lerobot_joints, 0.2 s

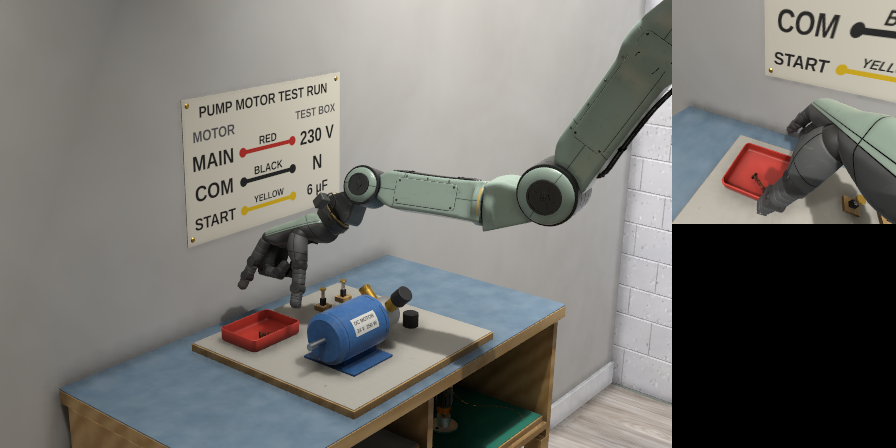R joints 5 24 65 22 -48 11, 771 47 94, 13 47 -87, 97 -26 0, 79, tips 20 -11 148, 20 123 149, 8 53 90, -13 49 79. Torso joints 789. Base. Camera -63 1484 751, 42 -86 -30, -90 -44 0
{"j1.pos": 4.8, "j2.pos": 23.9, "j3.pos": 65.3, "j4.pos": 22.1, "j5.pos": -47.6, "j6.pos": 11.3, "grip.pos": 69, "thumb_x.pos": 19.5, "thumb_y.pos": -10.5, "thumb_z.pos": 147.9, "index_x.pos": 19.7, "index_y.pos": 123.0, "index_z.pos": 149.0, "middle_x.pos": 8.0, "middle_y.pos": 52.7, "middle_z.pos": 89.7, "ring_x.pos": -13.4, "ring_y.pos": 48.7, "ring_z.pos": 79.4, "t1.pos": 789.0, "forward.pos": 0.0, "left.pos": 0.0, "turn_left.pos": 0.0}

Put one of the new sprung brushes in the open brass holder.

{"j1.pos": 6.2, "j2.pos": 22.7, "j3.pos": 71.5, "j4.pos": 16.5, "j5.pos": -53.7, "j6.pos": 11.2, "grip.pos": 55, "thumb_x.pos": 19.5, "thumb_y.pos": 2.5, "thumb_z.pos": 148.9, "index_x.pos": 19.7, "index_y.pos": 113.0, "index_z.pos": 150.0, "middle_x.pos": 8.1, "middle_y.pos": 52.7, "middle_z.pos": 89.5, "ring_x.pos": -13.4, "ring_y.pos": 48.7, "ring_z.pos": 79.5, "t1.pos": 789.0, "forward.pos": 0.0, "left.pos": 0.0, "turn_left.pos": 0.0}
